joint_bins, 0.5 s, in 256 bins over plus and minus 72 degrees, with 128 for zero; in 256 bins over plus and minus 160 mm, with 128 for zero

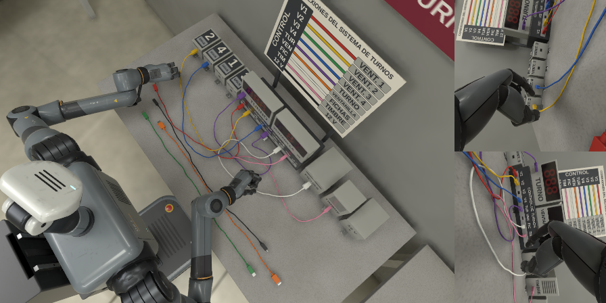R joints -1 32 -45 125 -34 -65 20, 502 -139 905, 52 -45 -72, 81 53 25, 18, tips 17 23 123, 26 70 125, 6 44 75, -13 40 67. L joints -26 60 -1 117 13 -19 0, 521 443 907, 57 40 -72, -75 61 -26, 18, tips 17 -22 123, 26 -70 125, 6 -44 75, -13 -40 67. Torso joints 663. Base. Camera 289 -247 1982, 18 24 -95, 80 -60 0

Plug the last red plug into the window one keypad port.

106 129 141 138 111 102 143 47 128 128 128 128 128 128 128 128 128 128 128 128 122 85 133 143 84 91 139 48 128 128 128 128 128 128 128 128 128 128 128 128 127 128 128 128
